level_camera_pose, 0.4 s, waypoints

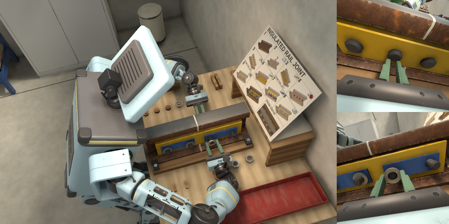R 64 1217 715, -23 -1 97, 97 0 23, 40. L 26 1219 875, 21 43 -88, -97 -1 -24, 16. Base. Camera 1316, -9 79 60, 99 12 0
R516804429477499597597500523040 L506805469521543412403499476016 B500500500

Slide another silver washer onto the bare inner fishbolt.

R516804430477499597597500523029 L507805466
